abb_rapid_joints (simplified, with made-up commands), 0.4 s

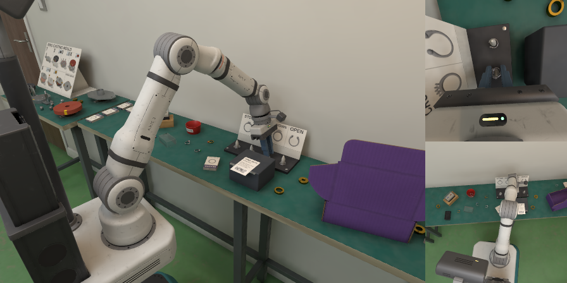R joints 3 29 100 -20 50 -89, 609 -86 840, 5 -27 -96, -99 -17 0, 19. Torso joints 352. Base. Camera -162 -684 1442, 56 67 -50, 76 -65 -3
MoveAbsJ [2.8,28.8,99.6,-20.2,50.0,-89.5], v10, fine, tool0;
g_MoveTo 19.3;
Set_torso [352.5];
Set_base [0.0,0.0,0.0];

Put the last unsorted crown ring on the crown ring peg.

MoveAbsJ [2.8,29.6,100.0,-20.6,49.0,-89.0], v30, fine, tool0;
g_MoveTo 16.6;
